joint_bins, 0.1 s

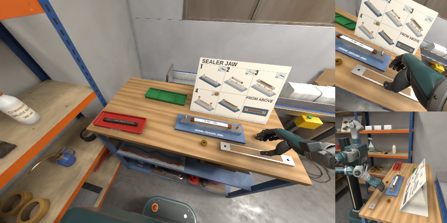R joints 81 105 -90 129 81 -38 35, 404 -319 88, 7 31 -95, 100 -3 6, 47, tips 15 16 124, 21 78 125, 4 79 125, -12 80 122, -27 83 109. Torso joints 600. Base. Camera 127 11 519, 65 14 -75, 21 -98 0

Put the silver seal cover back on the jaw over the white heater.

126 128 125 127 127 132 126 132 128 128 128 128 128 128 128 128 128 128 128 128 128 128 128 128 128 128 128
